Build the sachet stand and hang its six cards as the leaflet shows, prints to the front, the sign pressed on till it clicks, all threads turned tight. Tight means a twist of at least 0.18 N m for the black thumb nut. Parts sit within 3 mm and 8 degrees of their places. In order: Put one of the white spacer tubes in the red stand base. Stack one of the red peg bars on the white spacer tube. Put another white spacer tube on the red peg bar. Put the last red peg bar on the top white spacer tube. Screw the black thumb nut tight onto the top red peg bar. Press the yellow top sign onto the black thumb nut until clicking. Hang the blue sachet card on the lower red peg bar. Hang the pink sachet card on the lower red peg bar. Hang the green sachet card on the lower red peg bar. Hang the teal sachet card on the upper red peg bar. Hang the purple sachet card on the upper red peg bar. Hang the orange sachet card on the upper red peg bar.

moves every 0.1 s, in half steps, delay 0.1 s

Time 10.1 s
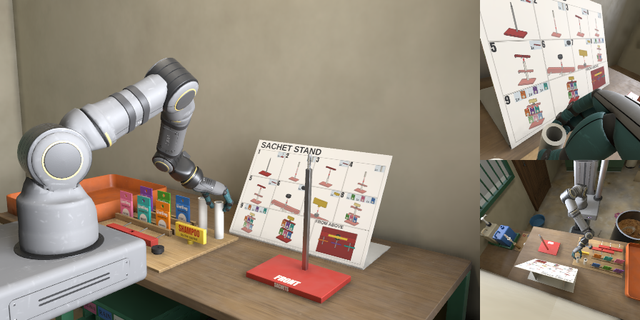C511 R489592569513585551597500476023t513519605i518555606m504556606e468506487

Rt500501500i500497500m500499500
Rt500506499i500495498m500499499
Rt501512497i500493497m500498498
Rt501516496i500491497m500496498
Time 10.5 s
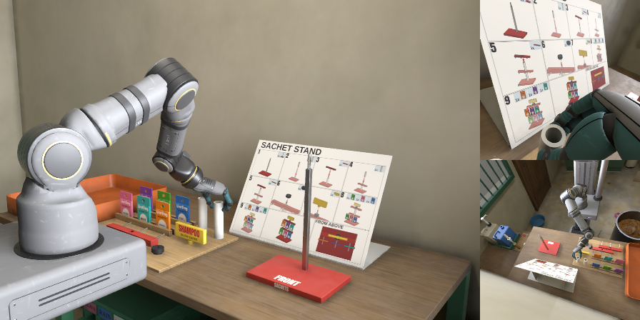C511 R488592569513585551597500476021t513520605i518553606m504555605e468506487

Rt501515496
R502496500i499490497m500495499
R502480498
R502462498
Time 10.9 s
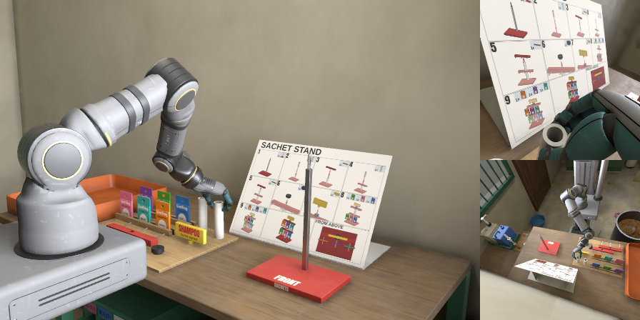C511 R489591569513585551597500476020t513521604i518553606m503554605e468505487

R505446493500502500500
R512434486500504500500e499464467
R527416469500508500500
R543400454500512500500
